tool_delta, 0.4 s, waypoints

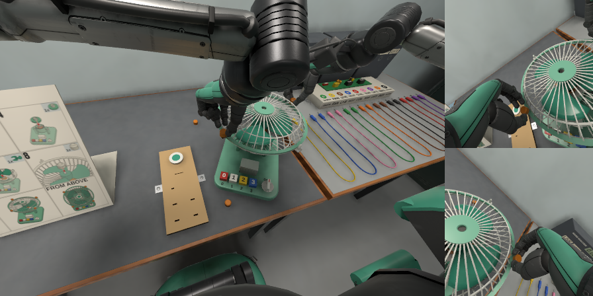R 219 259 403, 0 100 0, -44 0 90, 11, tips 15 34 124, 23 58 125, 6 62 126, -10 41 60, -22 40 54. L 19 245 261, 0 100 -1, 44 -1 -90, 19, tips 15 -30 124, 24 -64 125, 6 -64 125, -10 -40 66, -22 -39 59. Base. Camera 446, 4 77 63, 100 -5 0

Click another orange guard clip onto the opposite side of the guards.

R501500499500500500504t500498500i500503500m500501500r500500501l500500501 L498499505500500500499t500499500i500501500m500502499r500500500l501500500 B500500500
